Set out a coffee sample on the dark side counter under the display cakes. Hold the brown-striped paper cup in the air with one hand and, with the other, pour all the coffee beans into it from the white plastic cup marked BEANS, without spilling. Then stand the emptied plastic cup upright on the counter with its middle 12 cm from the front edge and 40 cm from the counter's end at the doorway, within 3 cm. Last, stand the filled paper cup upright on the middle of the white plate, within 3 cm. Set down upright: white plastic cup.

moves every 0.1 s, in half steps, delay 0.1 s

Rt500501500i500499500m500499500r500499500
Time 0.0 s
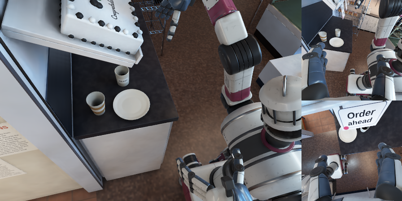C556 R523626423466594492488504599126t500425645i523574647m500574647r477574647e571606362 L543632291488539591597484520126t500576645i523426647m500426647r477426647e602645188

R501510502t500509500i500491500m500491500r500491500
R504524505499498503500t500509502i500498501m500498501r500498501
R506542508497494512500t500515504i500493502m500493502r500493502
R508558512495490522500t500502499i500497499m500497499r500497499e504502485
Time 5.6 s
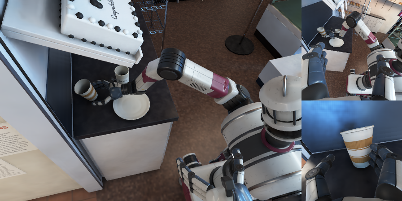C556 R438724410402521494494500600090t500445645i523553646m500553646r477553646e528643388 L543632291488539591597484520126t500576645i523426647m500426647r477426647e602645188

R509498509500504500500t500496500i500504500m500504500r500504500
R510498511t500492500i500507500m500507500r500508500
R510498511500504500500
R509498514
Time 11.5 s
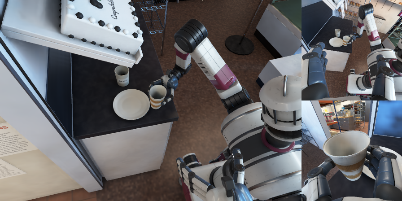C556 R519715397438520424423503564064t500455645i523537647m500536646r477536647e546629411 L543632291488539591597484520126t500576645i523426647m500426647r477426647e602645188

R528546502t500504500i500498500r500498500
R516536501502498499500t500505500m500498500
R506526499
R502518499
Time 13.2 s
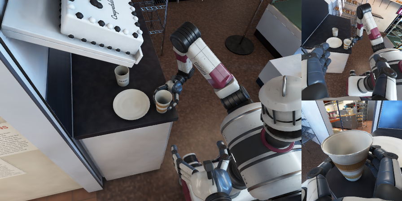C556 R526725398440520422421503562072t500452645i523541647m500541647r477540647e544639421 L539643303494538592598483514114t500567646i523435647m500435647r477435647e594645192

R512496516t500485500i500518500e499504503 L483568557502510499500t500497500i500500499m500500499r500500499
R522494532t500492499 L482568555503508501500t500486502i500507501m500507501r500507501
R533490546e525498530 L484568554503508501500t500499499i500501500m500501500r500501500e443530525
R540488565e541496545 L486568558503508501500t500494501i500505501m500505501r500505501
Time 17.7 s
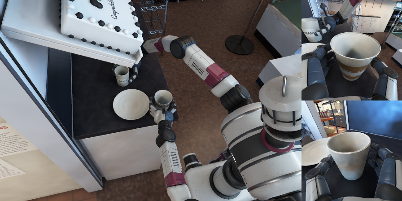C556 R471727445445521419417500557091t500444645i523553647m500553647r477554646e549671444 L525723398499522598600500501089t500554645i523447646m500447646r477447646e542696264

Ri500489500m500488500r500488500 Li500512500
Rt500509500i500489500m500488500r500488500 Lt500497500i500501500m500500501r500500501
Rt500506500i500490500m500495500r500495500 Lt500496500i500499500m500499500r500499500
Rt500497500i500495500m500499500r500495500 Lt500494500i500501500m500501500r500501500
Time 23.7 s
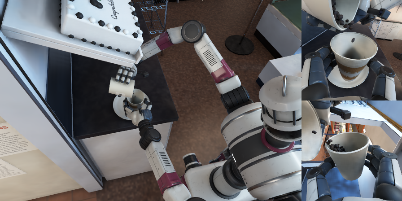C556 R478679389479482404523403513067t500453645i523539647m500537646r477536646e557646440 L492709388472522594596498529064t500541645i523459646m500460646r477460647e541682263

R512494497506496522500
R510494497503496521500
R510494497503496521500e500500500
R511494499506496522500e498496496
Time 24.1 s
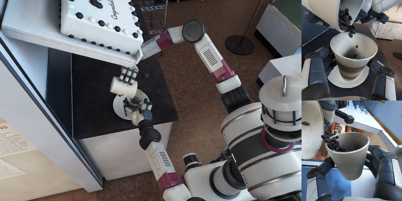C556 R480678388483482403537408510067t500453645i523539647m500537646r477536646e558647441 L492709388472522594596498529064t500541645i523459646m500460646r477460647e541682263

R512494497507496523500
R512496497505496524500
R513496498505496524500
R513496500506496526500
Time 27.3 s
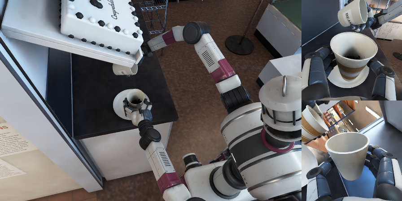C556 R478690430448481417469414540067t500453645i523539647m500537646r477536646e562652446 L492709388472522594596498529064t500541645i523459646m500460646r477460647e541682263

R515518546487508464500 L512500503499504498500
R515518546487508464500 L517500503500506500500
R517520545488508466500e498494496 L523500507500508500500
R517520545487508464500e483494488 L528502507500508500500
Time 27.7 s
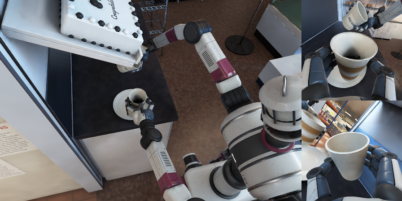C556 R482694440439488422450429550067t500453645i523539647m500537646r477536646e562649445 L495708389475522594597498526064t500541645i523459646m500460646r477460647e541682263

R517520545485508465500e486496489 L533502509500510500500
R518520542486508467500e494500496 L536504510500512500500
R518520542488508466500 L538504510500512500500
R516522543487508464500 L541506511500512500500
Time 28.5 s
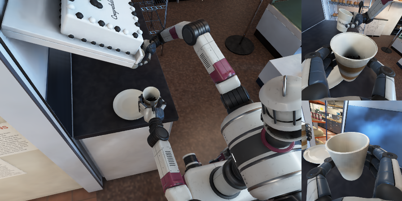C556 R489704459429509430431474567067t500453645i523539647m500537646r477536646e560650444 L512711394491522597599498510064t500541645i523459646m500460646r477460647e541685262

R519532544488508466500 L540524510500512500500
R521538548489506468500 L538530510500510500500
R522546550491504477500 L531538509500508500500
R520550546496504491500 L521540508
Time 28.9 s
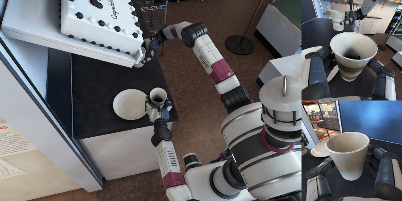C556 R494712469429520432430497572067t500453645i523539647m500537646r477536646e560655447 L520717396498522597600497502064t500541645i523459646m500460646r477460647e542690263

R518554538498502496500 L512532503
R513550527 L506522499
R509542518 L502514499
R504532509 L500508500
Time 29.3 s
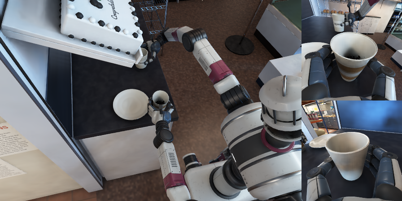C556 R497723476429521432431500572067t500453645i523539647m500537646r477536646e564667453 L523723397500522597600498501064t500541645i523459646m500460646r477460647e542696264

R502522504
R500512500
R500506500
hold
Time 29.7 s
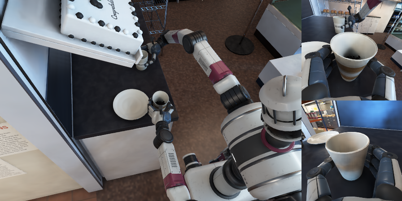C556 R497727477429521433431500572067t500453645i523539647m500537646r477536646e565672455 L523724397500522597600498501064t500541645i523459646m500460646r477460647e542697264

hold
Rt500505500i500497500m500497500r500497500 L499500498t500498500i500501500m500501500
R501500502t500499500i500499500m500499500r500499500 Lt500499500i500501500m500500501r500501500
R504500503t500498500i500502500m500502500r500502500 L498500496t500502500i500498500m500498500r500498500
Rt500497500i500503500m500503500r500503500 Lt500503500i500497500m500497500r500497500
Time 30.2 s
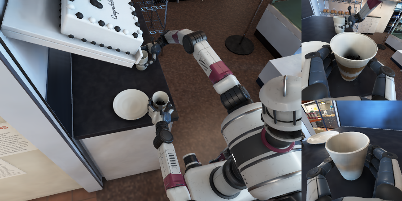C556 R497727477429521433431500573068t500452645i523539647m500538647r477536646e565672455 L523724396500522597600497501065t500542645i523459647m500459647r477460647e542697264

R504500500t500497500i500505500m500504500r500504500 L498498496t500504500i500496500m500496500r500495500
R507498501t500493500i500511500m500512500r500512500 L499498494t500508500i500492500m500492500r500492500
R510496506t500485500i500518500m500519500r500520500 L499496485t500515500i500485500m500485500r500485500
R515496513i500518500m500519500r500520500 L500494473t500518500i500483500m500483500r500483500
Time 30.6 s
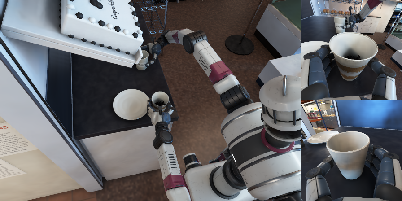C556 R499727478429521433431500573077t500448645i523544647m500543647r477541646e566672455 L522723395500522597600498501073t500546645i523455647m500455647r477455647e542696263

R527492525t500491500r500514500 L500488453i500488500
R542488533t500497500 L500484436
R563482534 L501474418
R581480526 L500466411
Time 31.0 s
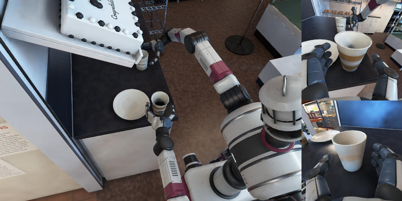C556 R504725483429522433431500573107t500436645i523561647m500561647r477561647e568674456 L522721386499523597600498501106t500562645i523439647m500439647r477439647e542694253

R586480494500498500500 L500464416
R584482462 L500468427e517486430
R573482434502496499500 L501478446e513494449
R560484418504494498500 L500486467e509498469
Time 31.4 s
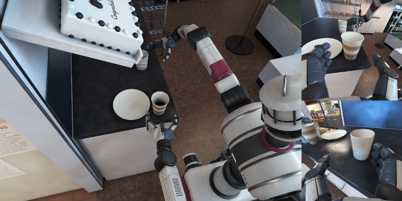C556 R522721482429522433431500572108t500436645i523562647m500561647r477562647e569665455 L522714368499522597600498502107t500563645i523438647m500438647r477439647e545689236

R547488409503492496500 L499494485
R537490402503492496500
R531492399503492496500e464450453
R524492398503492496500e463456451
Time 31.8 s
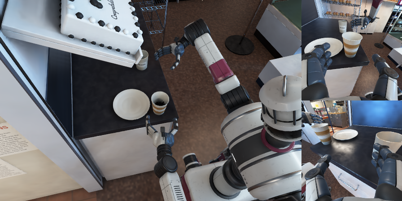C556 R533719464431525432429499571108t500436645i523562647m500561647r477562647e562651446 L522712364500522597600498501108t500563645i523438647m500438647r477439647e546689232

R520494397501490497500e467458449
R516494395501490497500e471460449
R512494395503492496500
R506494393503492496500
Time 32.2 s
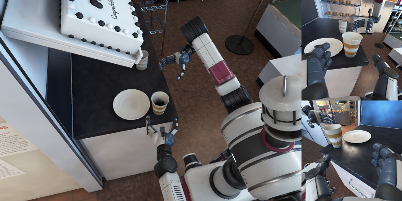C556 R537717445434527430427499568108t500436645i523562647m500561647r477562647e555641435 L522712364500522597600497501108t500563645i523438647m500438647r477439647e546689232

R501496395503492496500
R496498404e477472447
R492502428
R489504454499496498500
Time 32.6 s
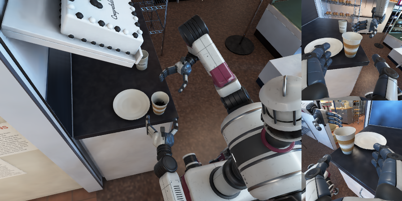C556 R538716421437530428424499565108t500436645i523562647m500561647r477562647e551634424 L522712364500522597600498501108t500563645i523438647m500438647r477439647e546689232

R494504478
R498502492
hold
hold
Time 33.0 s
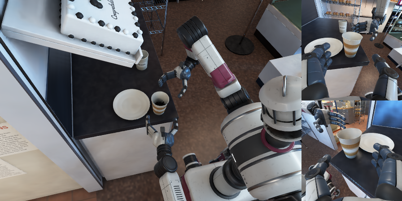C556 R537717415439530427423500564108t500436645i523562647m500561647r477562647e550632421 L522712364500522597600498501108t500563645i523438647m500438647r477439647e546689232

R492502488
R481506474t500502500i500501500
R469512459t500506501i500499500m500498500r500499500
R461516450t500504500i500498500m500497500r500497500
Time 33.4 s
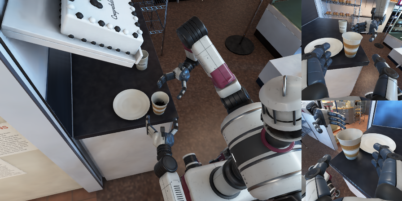C556 R535718412439530427423500564107t500436645i523562647m500561647r477562647e549632420 L522712364500522597600498501108t500563645i523438647m500438647r477439647e546689232

R459518447t500504500i500496500m500496500r500496500e479500470
R461518450i500496500m500495500r500496500
R467516458i500496500m500495500r500496500
R474512468t500502500i500496500m500496500r500496500
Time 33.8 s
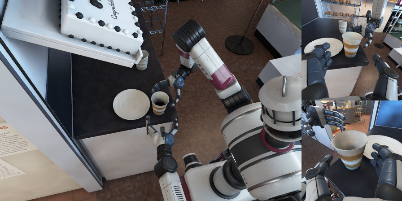C556 R526721401439530427423500564099t500441645i523559647m500557647r477558647e545632414 L522712364500522597600498501108t500563645i523438647m500438647r477439647e546689232

R483510479i500496500r500496500
R489506487t500503500
Rt500501500i500499500m500499500r500499500
Rt500504500i500498500m500497500r500498500
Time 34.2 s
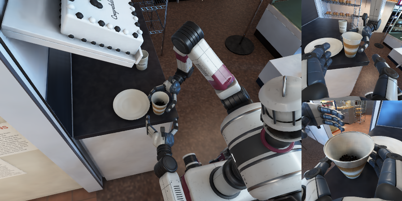C556 R522724396439530427423500564093t500443645i523555647m500554647r477554647e544632413 L522712364500522597600498501108t500563645i523438647m500438647r477439647e546689232

Rt500500499i500499500m500499500r500499500
R500500500500498500500t500504500i500497500m500498500r500497500
Rt500500499i500500499m500501500r500501500
Rt500499500i500501500r500501500
Rt500503500i500496500m500496500r500496500
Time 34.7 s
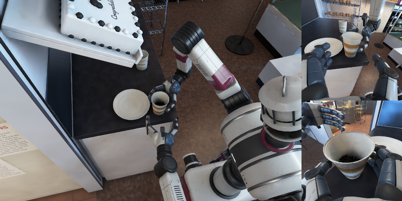C556 R522724396440530426423500563090t500445645i523553646m500553647r477553647e544632412 L522712364500522597600498501108t500563645i523438647m500438647r477439647e546689232

Rt500512500i500487500m500488500r500488500
Ri500488500m500488500
Rt500510500i500495500m500495500r500495500
Rt500494500m500496500r500495500
Rt500497500i500498500m500499500r500499500
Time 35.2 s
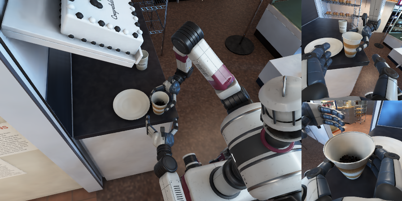C556 R522724396440530426423500563072t500454645i523544647m500543647r477543647e544632412 L522712364500522597600498501108t500563645i523438647m500438647r477439647e546689232

Rt500501500i500496500m500497500r500498500
Rt500509500i500492500m500494500r500495500
Rt500510500m500493500
Ri500493500r500495500
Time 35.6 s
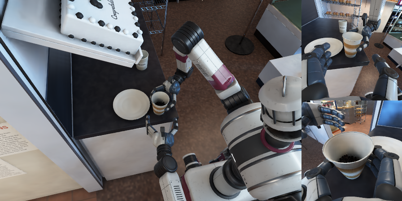C556 R522724396440530426423500563072t500452645i523542647m500541647r477540647e544632412 L522712364500522597600498501108t500563645i523438647m500438647r477439647e546689232

Rt500509499i500493499m500493499r500496499
Ri500493499
Ri500493499m500493499
Rt500509500r500497500
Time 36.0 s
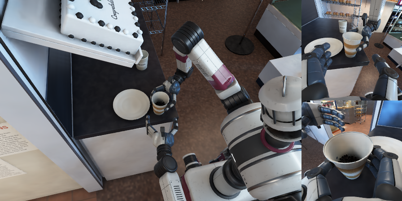C556 R522724396440530426423500563068t500454645i523539646m500539646r477537646e544632412 L522712364500522597600498501108t500563645i523438647m500438647r477439647e546689232

R498492501
R496482502
R484466503500502500500
R465456506500504500500e510468460
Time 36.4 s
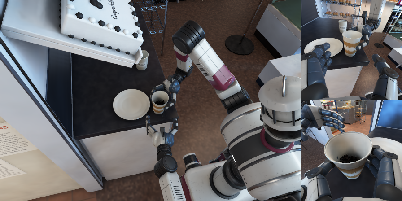C556 R521722396440530426423500563066t500455645i523539646m500538646r477536646e544631411 L522712364500522597600498501108t500563645i523438647m500438647r477439647e546689232

R445458511500506500500e507470459
R431470513502508499500t500506500m500496500e501482466
R422482517500510500500t500505500i500496500r500499500e498490477 L500500500
R420492518500512500500t500504500e492500484
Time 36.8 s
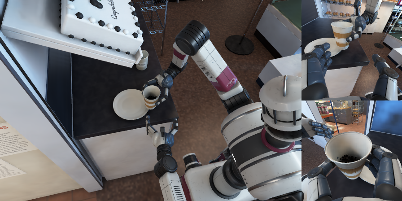C556 R508713398436531429426500567065t500455645i523538646m500538646r477536646e546625403 L522712364500522597600498501108t500563645i523438647m500438647r477439647e546689232

R419502517500512500500i500497500m500497500e486510489
R421510516503512501500t500503500e481516493
R434520514503510501500e479522501
R448526512500508500500e479524508
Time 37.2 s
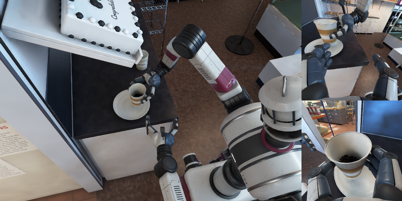C556 R493714401432531434430500572065t500455645i523538646m500538646r477536647e543627401 L522712364500522597600497501108t500563645i523438647m500438647r477439647e546689232

R467530509500506500500t500506500i500495500m500495500r500497500e481526511
R480530505e483526510
R490524503
R496518502
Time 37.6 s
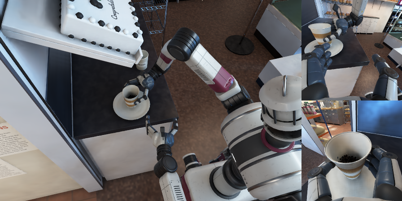C556 R485720403430531436433500574064t500455645i523537647m500537647r477535647e539632403 L522712364500523597600498501108t500563645i523438647m500438647r477439647e546689232

R498512501t500505500i500497500m500497500r500499500
R500508500t500504500r500500499
Rt500503500
Rm500498500
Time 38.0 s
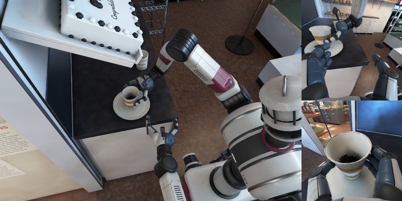C556 R484722404429531436433500574064t500455645i523537647m500537647r477535647e538634404 L522712364500522597600498501108t500563645i523438647m500438647r477439647e546689232

Rr500500501
hold
Ri500498500
R501500502t500501500i500499500m500499500r500499499
Rt500499500i500501500m500501500r500500499
R503500501t500498500i500502500m500502500r500502499
R504498500t500497500i500504500m500504500r500504500
R505498502t500495500i500505500m500505500r500505500
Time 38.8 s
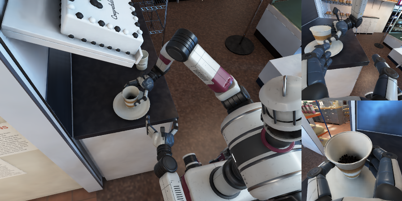C556 R485722404429531436433500574067t500454645i523538647m500538647r477536646e538634404 L522712364500522597600497501108t500563645i523438647m500438647r477439647e546689232

R506498504t500488500i500514500m500514500r500516500
R511496510t500483500i500521500m500521500r500522500
R521492516t500487500i500520499m500520499r500520500
R534484530t500490499i500512499r500513500
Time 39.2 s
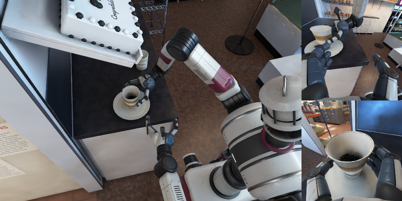C556 R486722405429531436433500574090t500444645i523552647m500552648r477551647e538634405 L522712364500522597600497501108t500563645i523438647m500438647r477439647e546689232

R547476542e518490518
R558468552t500497500m500502500e524486522
R564460556i500501500r500501500e530480521
R562456555e529480519
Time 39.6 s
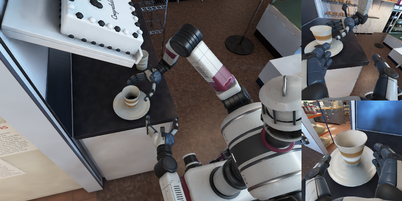C556 R496717413429531437433499574111t500435645i523563646m500564646r477563647e543631408 L522712364500522597600497501108t500563645i523438647m500438647r477439647e546689232

R552460548
R536472534
R524486522
R511494510
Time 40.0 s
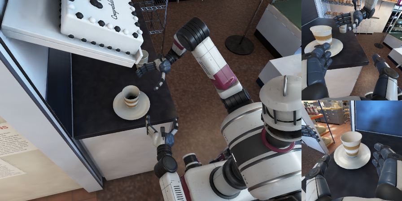C556 R507709423429531437433499574112t500434645i523564646m500564647r477564647e548627412 L522712364500522597600498501108t500563645i523438647m500438647r477439647e546689232

R504498503
hold
hold
hold
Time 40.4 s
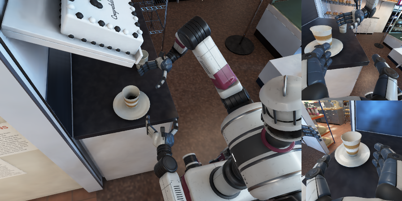C556 R509708425429531436433499574112t500434645i523564646m500564647r477564647e549627413 L522712364500522597600498501108t500563645i523438647m500438647r477439647e546689232

R500500500
hold
hold
hold
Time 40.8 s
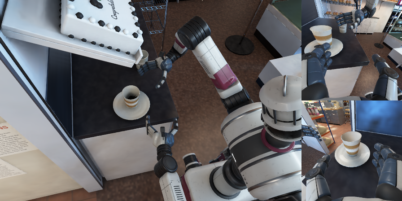C556 R509708425429531436433500574112t500434645i523564646m500564647r477564647e549627413 L522712364500522597600498501108t500563645i523438647m500438647r477439647e546689232

hold
hold
hold
hold
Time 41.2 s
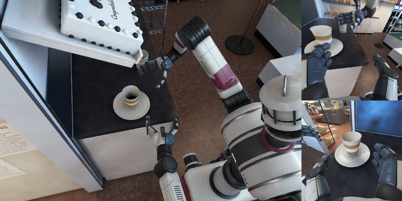C556 R509708425429531436433500574112t500434645i523564646m500564647r477564647e549627413 L522712364500522597600498501108t500563645i523438647m500438647r477439647e546689232

done
